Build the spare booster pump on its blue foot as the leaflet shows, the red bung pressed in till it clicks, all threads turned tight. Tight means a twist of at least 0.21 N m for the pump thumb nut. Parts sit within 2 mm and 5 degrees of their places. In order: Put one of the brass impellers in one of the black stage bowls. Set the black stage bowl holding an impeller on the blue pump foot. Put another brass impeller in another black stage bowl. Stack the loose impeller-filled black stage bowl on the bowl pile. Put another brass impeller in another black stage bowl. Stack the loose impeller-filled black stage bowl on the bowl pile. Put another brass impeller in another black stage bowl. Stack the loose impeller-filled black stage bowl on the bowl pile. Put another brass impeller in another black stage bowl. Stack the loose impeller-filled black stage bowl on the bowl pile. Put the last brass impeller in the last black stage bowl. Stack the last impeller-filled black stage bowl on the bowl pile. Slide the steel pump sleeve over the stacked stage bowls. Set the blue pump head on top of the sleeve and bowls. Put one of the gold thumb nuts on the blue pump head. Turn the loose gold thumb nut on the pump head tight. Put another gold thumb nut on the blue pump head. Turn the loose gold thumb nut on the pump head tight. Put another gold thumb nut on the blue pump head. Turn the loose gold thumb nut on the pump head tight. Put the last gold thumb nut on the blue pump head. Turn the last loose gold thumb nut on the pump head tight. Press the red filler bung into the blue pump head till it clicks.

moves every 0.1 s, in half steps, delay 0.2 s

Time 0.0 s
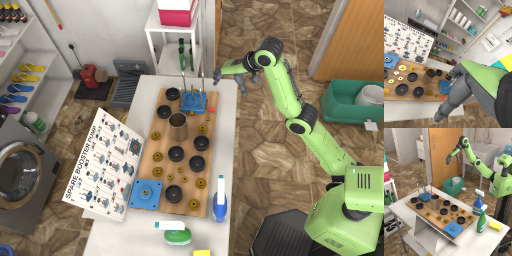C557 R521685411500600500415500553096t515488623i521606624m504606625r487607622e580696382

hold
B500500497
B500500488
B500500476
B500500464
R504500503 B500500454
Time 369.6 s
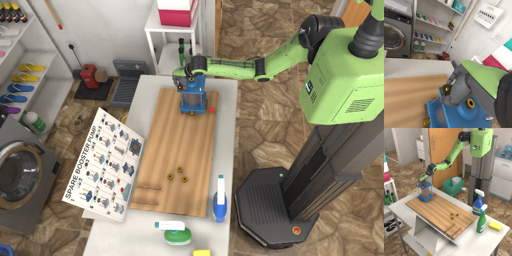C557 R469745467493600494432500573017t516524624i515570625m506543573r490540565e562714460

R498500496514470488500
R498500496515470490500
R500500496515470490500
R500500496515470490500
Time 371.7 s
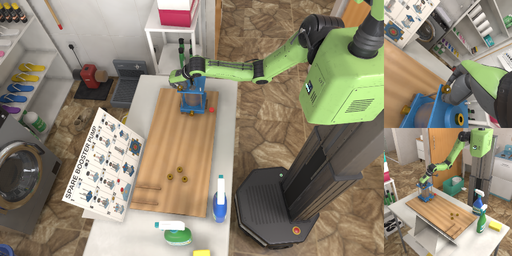C557 R468745467507597523404500528011t515529624i516566625m506544572r490540564e560714457

R501500502491518505500m500500497r500500497
R501500502487524505500m500500497r500501497
R502498504486528507500
R502498504484528508500t504517494m500500497r500501497
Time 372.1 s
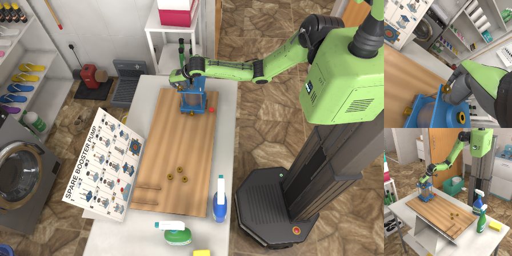C557 R468745467507598517407500537010t514530624i515566625m506544568r490540560e559714457

R503498505485530510500
R503498505485530510500t506518494m500500497r500501498
R504498504485528510500
R504498503486528512500
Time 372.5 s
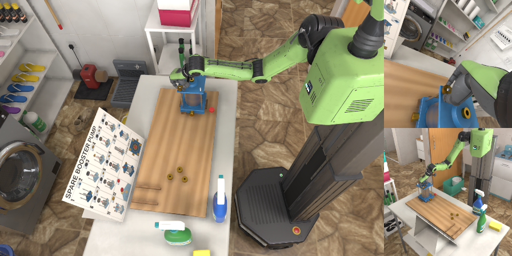C557 R468745467503600506416500554010t512530623i515565625m506544565r490541557e560714458

R506500504487528513500
R506500504485528514500t510518494i503484494m500501499r500501499
R506500504487526513500
R505500502488520513500
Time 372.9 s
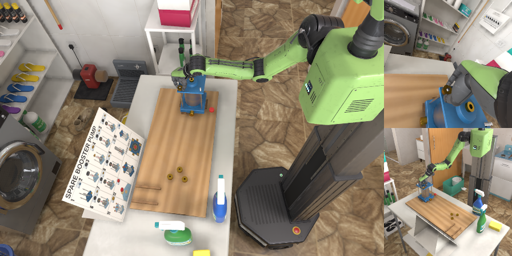C557 R468745467495600495429499570009t509530623i515564625m506544563r490542556e561714459

R505498502493514508500
R504498503496510504500t512517495i501483494
hold
R503498501499502503500t513517495
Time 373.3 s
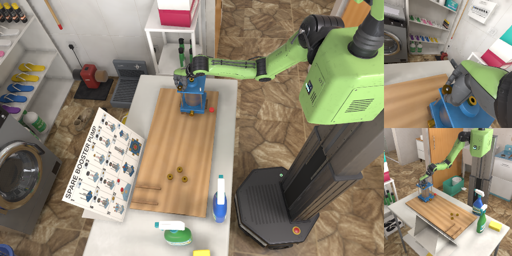C557 R469745467485598489440500580009t509531623i517565625m506545562r490543555e564714460

hold
Rt514518494
Rt511513496i501487496
Rt504505499i500496499
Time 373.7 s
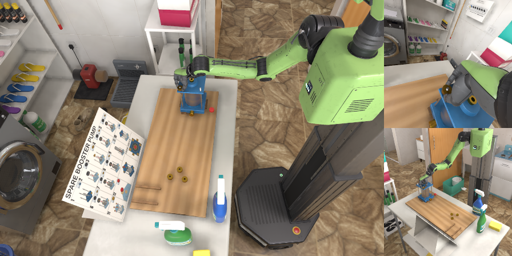C557 R469745467483598488441500581010t510531623i517565625m506545562r490543555e565714461

Rt500499500i500501500
Rt500498500i500502500
Rt500497500i500503500
Rt500497500
Rt500497500i500502500
Rt501496501i499501500m500499503r500499503
Rt504496501m500499506r500498506
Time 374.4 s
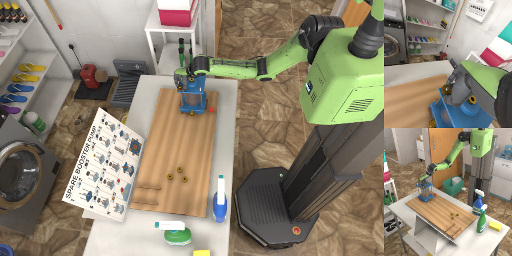C557 R469745467483598488442500581016t509527623i517570625m506545562r490543555e565714461

Ri498501500m500500507r500498508
Rt504498501m500500506r500498506
Rm500500506r500499504
Ri500501500m500500502r500500503
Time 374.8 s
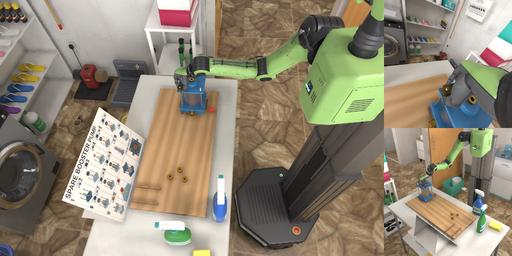C557 R469745467483598488442500581020t513523624i515571625m506544569r490541563e565714461

Rt501501500m500500503r500500502
R499500498503496496500t501500500
R497500499507490492500i500499500
R496500497510484488500m500500501
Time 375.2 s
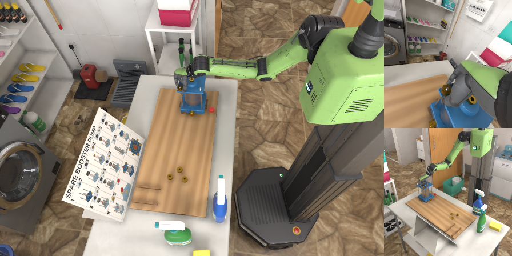C557 R469745468483598488442500581020t515523624i515572625m506544573r490540566e565714461

R496500497512478485500
R496498497514476484500
R499500498515474486500
R498500496514472488500
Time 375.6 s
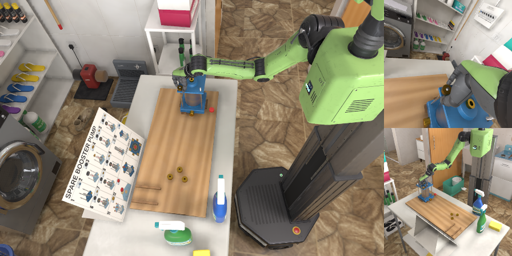C557 R469745467494600494431500573020t516522624i515571625m506544574r490540566e562714460

R498500496514472488500
R498500496515472490500
R498500496515470490500
R500500496515470490500
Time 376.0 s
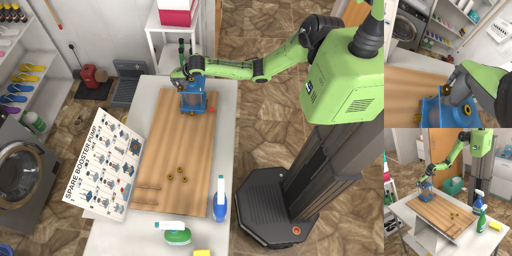C557 R469745467504600506416500555020t515522624i515571625m506544574r490540566e560714458

R500500496514472493500
R500500496513474495500
R501502497512478496500
R501502497509484495500
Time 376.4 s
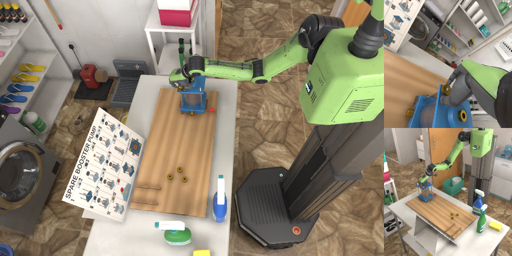C557 R469745467507598517407500538020t515522624i515571625m506544574r490540566e559714457

R499502498505490497500
hold
Rt499500500
Rt500504500i500497500
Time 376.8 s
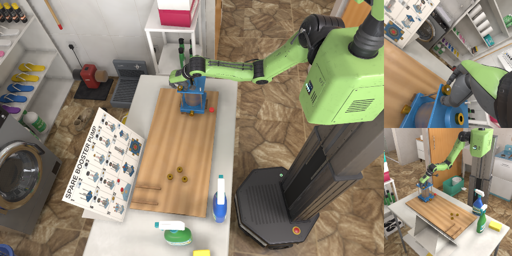C557 R469745467507597523404500528020t515522624i515571625m506544574r490540566e560714457

Rt500512500i500489500
R501500502
Rt500501500i500499500
Rt501504498i502494498m500500499r500500499
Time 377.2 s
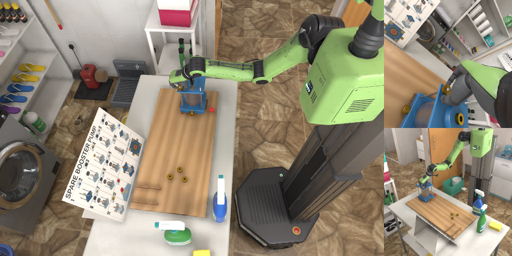C557 R469745467507597523404500528013t515528625i515568626m506544574r490540566e560714457

Rt501513495i502486495m500500497r500500497
Rt502519493i503481493
R500500500496506502500m500500497r500500497
R500500500495512503500t501520494i503479493m500500497r500500497
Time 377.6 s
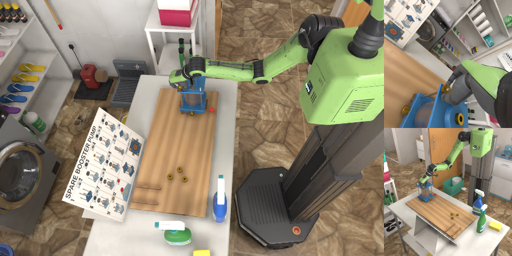C557 R469745467507597523404500528011t515529624i515566625m506544572r490540564e560714457

R501498502491518505500t501519494m500500497
R501498502487524505500m500500497r500500497
R501498502486528507500t502519494m500500497r500501497
R502498504484528508500
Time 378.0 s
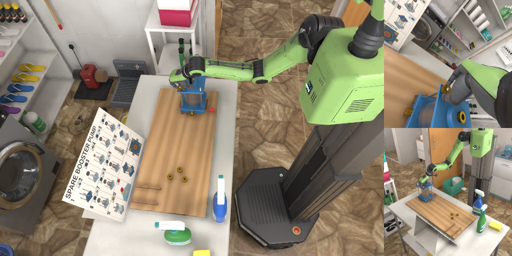C557 R469745467507598517407500538010t514530623i516566625m506544569r490540561e560714457

R503498505485530510500t505520494m500500497r500501498
R503498505485530510500
R504498504485528510500t507520494i502481494m500500497r500501498
R504500504486528512500
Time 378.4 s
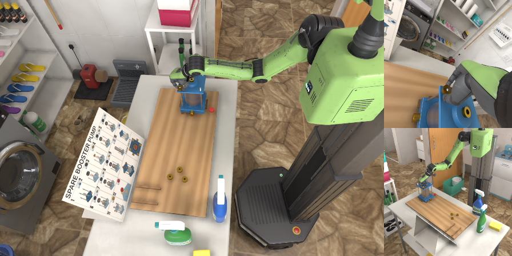C557 R468745467503600504418500557010t512530624i516564625m507544565r490541558e560714458

R506500504485528514500
R506500504485528514500t510521493i503482494m500501499r500501499
R506500504487526513500
R506500504488520513500
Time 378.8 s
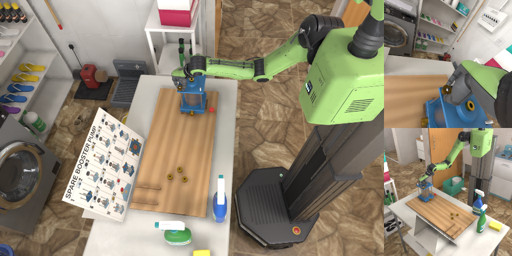C557 R468745467493600494431499572009t509530623i515565625m507544563r490542556e561714459

R505500502493514508500t512520494i502481493
R504500503496508504500
R503500501t513519494
R503500501498502501500
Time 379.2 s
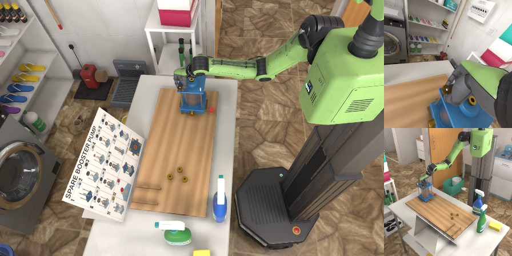C557 R469745467484598488441500580009t509531623i517565625m507545562r490543555e564714460

Rt514520493
R503500501500502500500
Rt512515496i501486496
Rt504505499i500495499
Rt500499500i500501500
Rt500497500i500502500
Rt500496500i500502500
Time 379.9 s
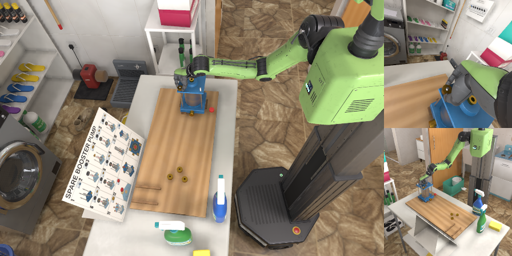C557 R469745467483598488441500581010t510531623i517566625m507545562r490543555e564714461

Rt500495500i500503500
Rt503493501i499504500m500499505r500498505
Rt505492502i498505500m500499506r500499505
Rt506493502i498503500m500501507r500499505
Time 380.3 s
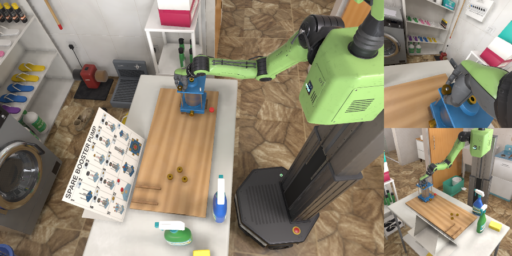C557 R469745467483598488442500581015t509527623i517569626m507545562r490543555e564714461

Rt506494501i499500500m500500506r500499506
Rt504498500m500500505
Rt500502500m500499504r500499504
hold
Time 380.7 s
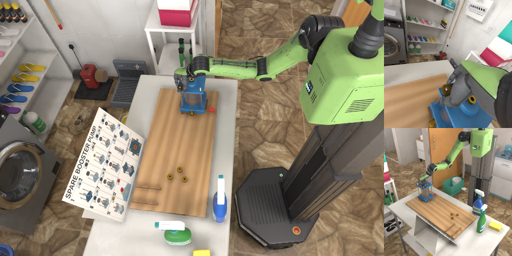C557 R469745467483598488442500581025t516519625i515573626m507544571r490541563e564714461

Rt498501500i500499500r500500501
R500498500503496496500t499502500
R497498499505490493500
R496500497510484488500
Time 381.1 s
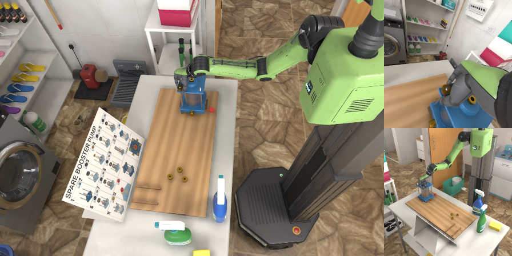C557 R469745467483598488442500581022t515521625i515572626m507544574r490540566e564714461

R496500497512478485500
R496498497513474487500
R496500497513474487500t499501499
R498500496513472487500
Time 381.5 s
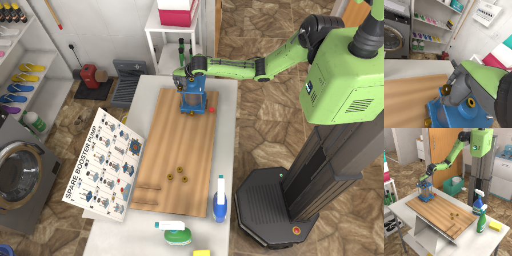C557 R469745467492599493433500574021t516522625i515572626m507544574r490540566e562714460

R498500496514472488500
R498500496515470490500
R498500496515470490500
R500500496515470490500
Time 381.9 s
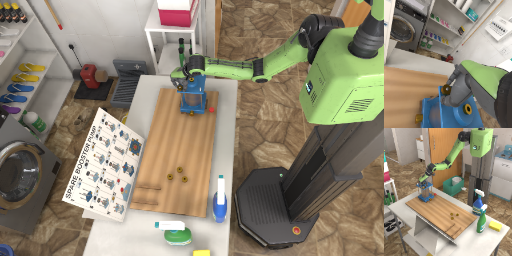C557 R469745467502600503419500559020t515523624i515572626m507544574r490540566e560714458

R500500496514472493500
R500500496513474495500
R501500497512478496500
R501500497509484495500
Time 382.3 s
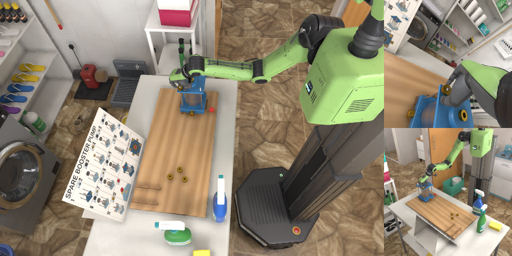C557 R469745467507599515408500540020t515523624i515572626m507544574r490540566e559714457

R499500498505490497500
hold
hold
Rt500503501i500495500
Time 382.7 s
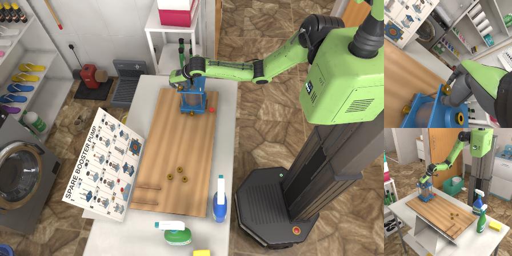C557 R469745467507597523404500528020t515523624i515572626m507544574r490540566e560714457

Rt500511500i501488500
Rt500511500
Rt500503499i500496499
Rt501508497i502489496m500500498r500500498
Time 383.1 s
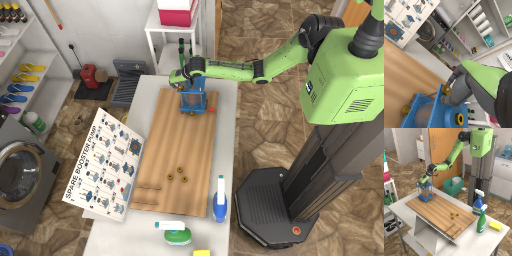C557 R469745467507597523404500528015t515525625i515568626m507544574r490540566e560714457

Rt502517493i503480492m500500497r500500497
Rt502522492i504477491
R502500499496506502500t502523492i504476491m500500497r500500497
R502500499493512504500m500500497r500500497
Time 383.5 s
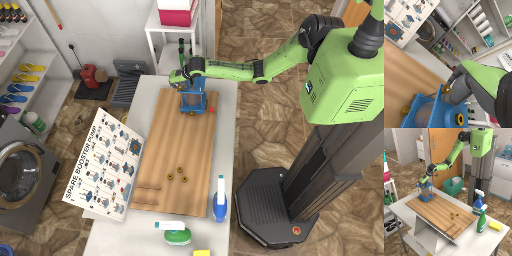C557 R468745467507597523404500528011t516528624i516565625m507544572r490540564e560714457

R500500500488520504500m500500497
R500500500487526505500m500500497r500500497
R500500500484530508500
R501500502484530508500i501476490m500500497r500501497
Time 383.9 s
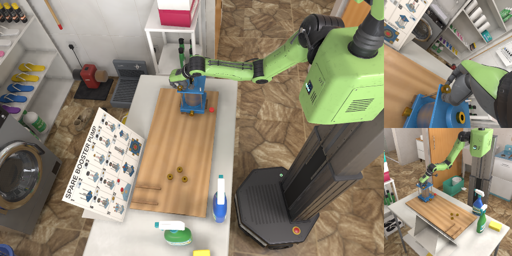C557 R468745467507598516408500539010t515529623i518565625m507544568r490540560e559714457

R503498501485530510500
R503498501485530510500t506522492m500500497r500501498
R504498503485528510500
R504498503488524511500t509523492i501478491m500501498r500501499
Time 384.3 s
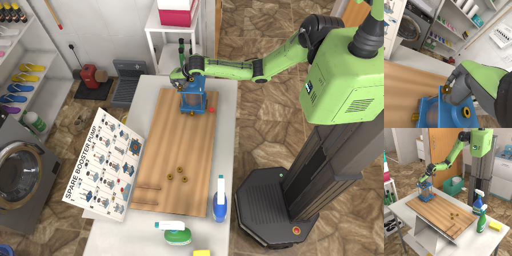C557 R468745467503600505417500556009t512530623i518564625m507544565r490541557e560714458

R504498503491516509500
R503498501496510504500t512523492r500501499
hold
hold
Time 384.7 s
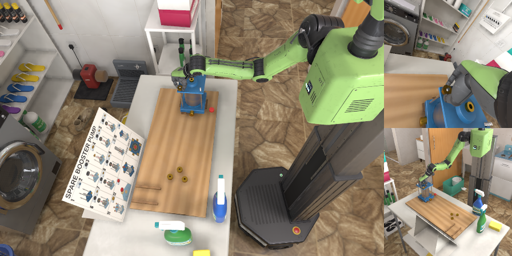C557 R468745467496600496428500569009t510530623i516564625m507545563r490542556e561714459

R503498501500502500500
hold
Rt514523491i504479492
hold
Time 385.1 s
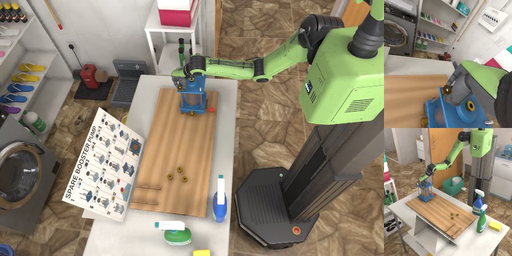C557 R468745467495600495429500571010t510530623i515564625m507545563r490543555e561714459

hold
R502498499
hold
hold
hold
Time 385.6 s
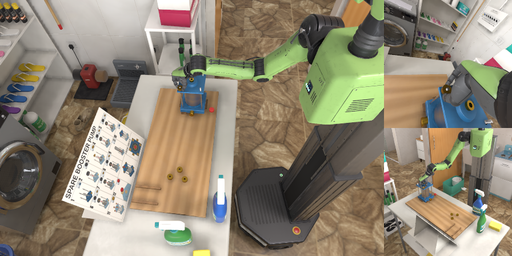C557 R469745467495600495429500571010t513530623i518564625m507545563r490543555e561714459

hold
Rt511519494i501480493
Rt505508498i500492498
Rt500499500i500501500
Rt500498500i501502500
Rt501497500i501503500
Rt500496500i500503500
Rt500497500i500503500
Rt500496500m500500502r500499502
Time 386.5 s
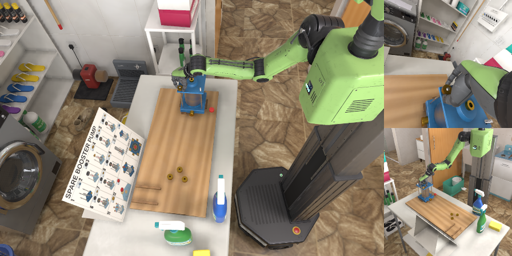C557 R469745467495600495429500571014t513527623i518568625m507545563r490543555e561714459

Rt501497501i498501500m500499506r500499505
Rt502497501i498501500r500499506
R500500500i498501500m500500506r500499505
Rm500500506r500499505
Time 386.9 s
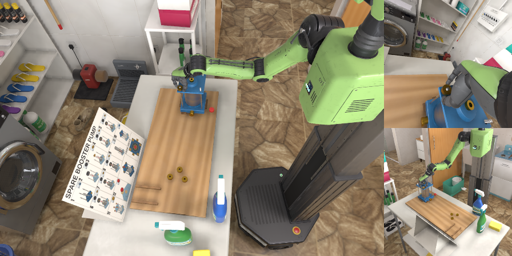C557 R469745467495600495430500571019t513523624i517570625m507544566r490542559e561714459

Rr500499504
Rr500499503
Rm499500502
Rr500500501
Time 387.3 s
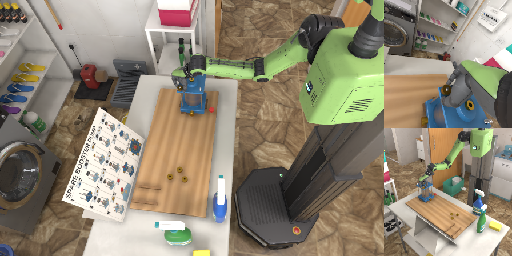C557 R469745467495600495430500571021t514522624i515571625m507544573r490540565e561714459

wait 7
R500496500t501499500i500502500
R500482500500502500500t501498500
R496466497500504500500
R494466483499500498500i499501500
R490482467498492496500
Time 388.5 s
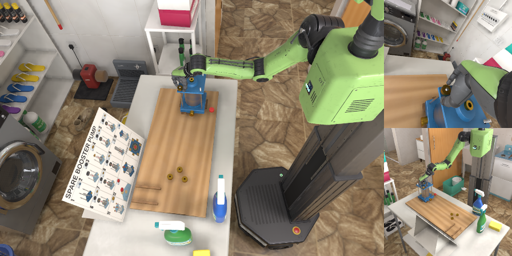C557 R469743467495600495430500571022t515521624i516573625m506544575r490540566e561714459

R486514446496482496500
R484542432496474496500
R483558423496468496500
R486562420495468498500
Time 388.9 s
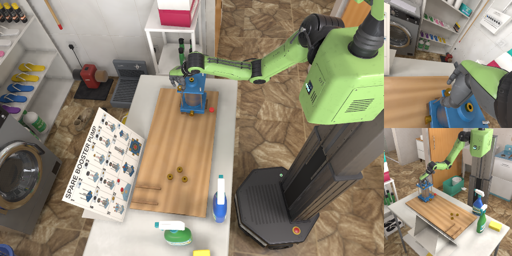C557 R466741459498600493424503565024t515520624i515574625m506544575r490540566e557715453

R490564418496470500500
R494562418496470500500
R495558415496470502500
R497556414496472502500
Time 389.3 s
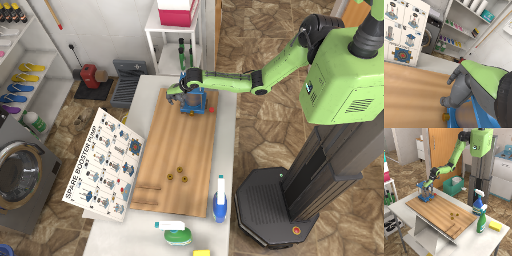C557 R464753444502599490413506548024t515520624i515574625m506544575r490540566e558718444

R500554411496472504500
R503552409496472504500
R508548409496474504500
R509544408496474506500
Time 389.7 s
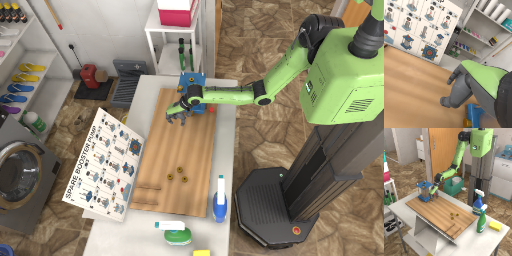C557 R463765426503599487404506528024t515520624i515574625m506544575r490540566e559721432

R508538411496476506500
R509532417496478506500
R507522434498484505500
R506514454497490504500
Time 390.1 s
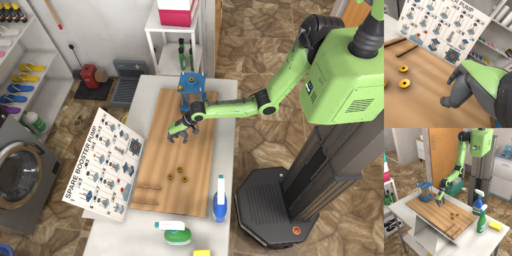C557 R465776404501599485400502507024t515520624i515574625m506544575r490540566e562722418

R503506476
R503504492500498500500
hold
hold
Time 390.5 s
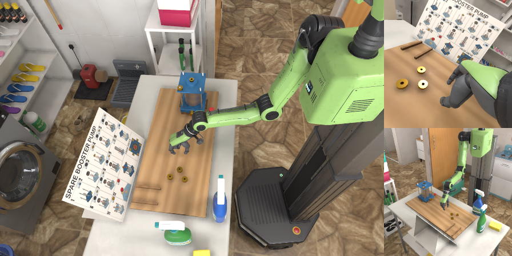C557 R466779396500599484400500500024t515520624i515574625m506544575r490540566e563722415

hold
hold
B500500505
B500500519
B500500535
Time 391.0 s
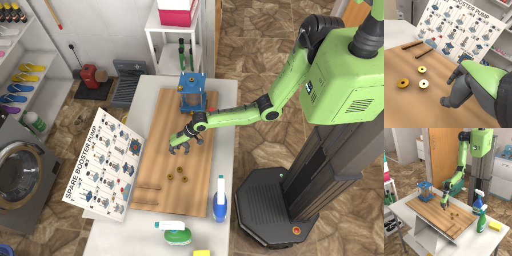C557 R466779396500599485400500500024t515520624i515574625m506544575r490540566e563722415

R499500498 B500500541
B500500534
B500500517
hold
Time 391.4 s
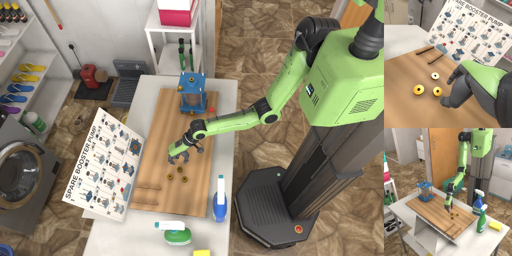C557 R466779382502599485400500490024t515520624i515574625m506544575r490540566e560722411

hold
hold
hold
hold
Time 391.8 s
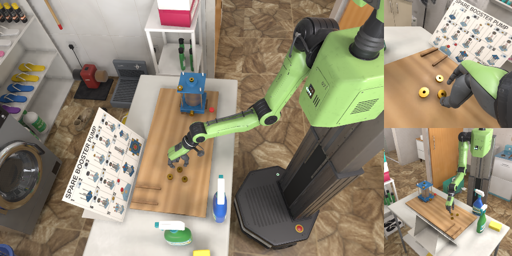C557 R466779380502599485401500488024t515520624i515574625m506544575r490540566e559722409

hold
hold
hold
hold
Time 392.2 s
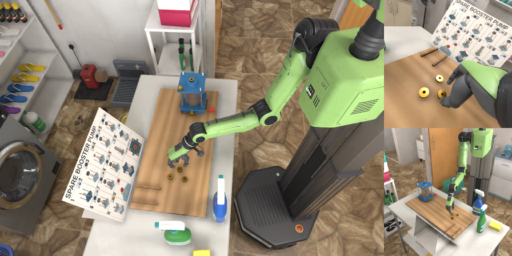C557 R466779380502599485401500488024t515520624i515574625m506544575r490540566e559722409

hold
R500518500
R498534501
R498540501500502500500
R498536501
